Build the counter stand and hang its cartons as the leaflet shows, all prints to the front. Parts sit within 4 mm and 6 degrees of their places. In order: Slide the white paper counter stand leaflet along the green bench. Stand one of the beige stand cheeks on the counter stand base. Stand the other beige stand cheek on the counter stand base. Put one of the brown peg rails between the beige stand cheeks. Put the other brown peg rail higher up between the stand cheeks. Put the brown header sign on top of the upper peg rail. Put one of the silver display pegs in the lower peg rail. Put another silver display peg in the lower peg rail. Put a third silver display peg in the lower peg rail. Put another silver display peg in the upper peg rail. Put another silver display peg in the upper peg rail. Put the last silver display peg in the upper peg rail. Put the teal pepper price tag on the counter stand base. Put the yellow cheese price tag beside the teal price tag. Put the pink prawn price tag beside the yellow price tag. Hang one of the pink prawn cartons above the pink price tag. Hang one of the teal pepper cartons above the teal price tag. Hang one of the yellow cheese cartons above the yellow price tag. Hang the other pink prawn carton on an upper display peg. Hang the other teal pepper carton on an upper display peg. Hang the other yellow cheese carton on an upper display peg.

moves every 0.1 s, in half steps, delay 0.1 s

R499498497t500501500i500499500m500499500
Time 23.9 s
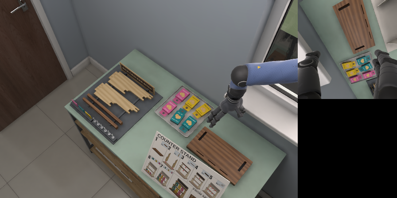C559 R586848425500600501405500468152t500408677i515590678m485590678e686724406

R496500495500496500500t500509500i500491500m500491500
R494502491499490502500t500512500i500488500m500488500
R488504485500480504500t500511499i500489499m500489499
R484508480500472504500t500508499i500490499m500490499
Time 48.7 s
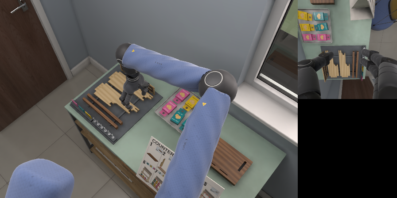C559 R470823443500600500426500433079t500449676i515550678m485550678e543702372

B525566483
B525569483
B526570483
B526569483
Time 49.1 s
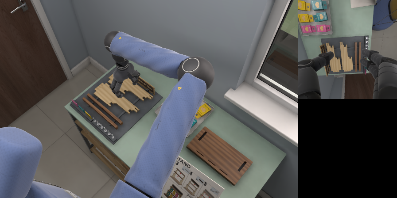C559 R458823460500600500422500437079t500449676i515550678m485550678e527702386

B525568483
B524567483
B524564484
B523560485
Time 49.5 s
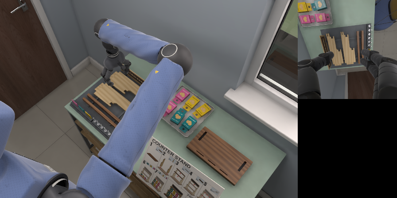C559 R446823479500600500419500441079t500449676i515550678m485550678e511702401

B521556486
B519552487
B516546489
B514539490
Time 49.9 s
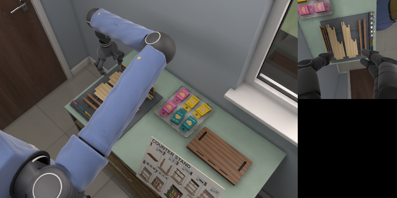C559 R436823495500600500417500444079t500449676i515550678m485550678e499702414

B512532492
B509525494
B506518496
B504510497
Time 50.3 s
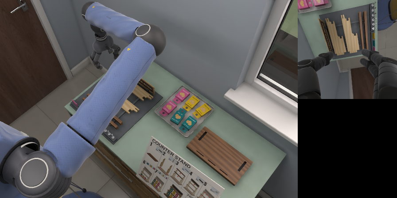C559 R431823505500600500416500446079t500449676i515550678m485550678e491702422

hold
hold
hold
hold
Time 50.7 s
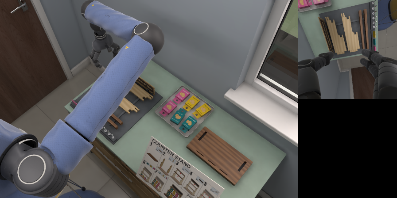C559 R430823507500600500415500447079t500449676i515550678m485550678e490702424

hold
hold
hold
hold
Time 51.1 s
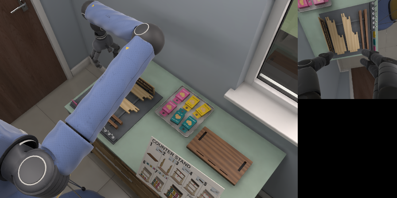C559 R430823507500600500415500447079t500449676i515550678m485550678e490702424

hold
R501514492504500505500
R508534484509498508500
R517558472514498515500
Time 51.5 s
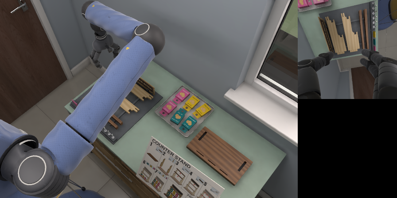C559 R431824506499600501415500447079t500449676i515550678m485550678e492703423

R522572466519498518500
R526586461522498523500
R525590459523498525500e598590407
R525592459523498525500
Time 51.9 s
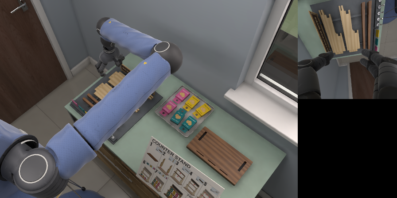C559 R435839500487598513417496445079t500449676i515550678m485550678e509716410

R525590459523496525500
R525592459525496527500
R525592459526498525500e566602387
R526594458526498525500e554598388
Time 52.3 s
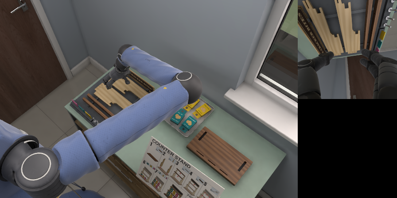C559 R440858492470591527419491442079t500449676i515550678m485550678e525736389

R525592459525498524500
R523590463523498521500
R518582474520500517500
R511576482514500512500
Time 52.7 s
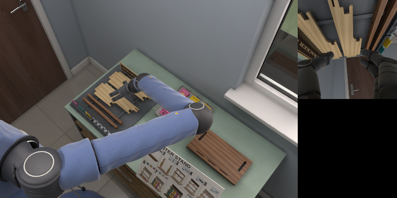C559 R445877485457580541422489439079t500449676i515550678m485550678e533754370

R506568488509500508500e493554478
R500554493
R499540496
R499520498
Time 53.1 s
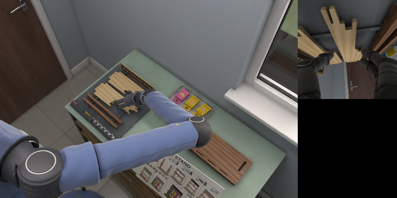C559 R448892482451575546423488438079t500449676i515550678m485550678e532766364

hold
hold
hold
hold
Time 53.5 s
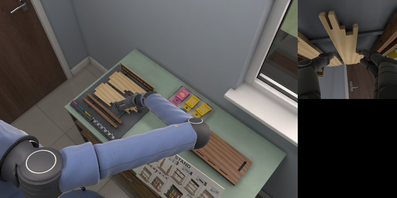C559 R448895482452574546422488438079t500449676i515550678m485550678e532768363

hold
R497496502
hold
hold
hold
